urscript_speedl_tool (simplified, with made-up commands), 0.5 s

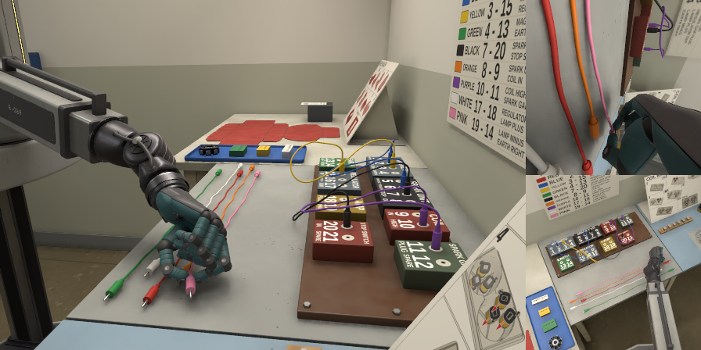R -105 292 453, -14 57 -81, 99 1 -17, 0, tips 18 37 103, 19 59 104, 7 33 77, -8 29 70, -17 31 60. Base. Camera 314, -1 30 95, 100 2 0

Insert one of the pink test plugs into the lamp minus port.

speedl(in_tool([-0.009, -0.001, -0.007, 0.00, 0.00, 0.00]), a=5)
rq_move(255)
set_thumb([-0.001, 0.002, 0.000])
set_index([0.001, -0.002, 0.000])
set_middle([0.000, 0.002, 0.000])
set_ring([0.000, 0.001, -0.002])
set_little([0.000, 0.000, 0.003])
set_base([0.000, 0.000, 0.000])
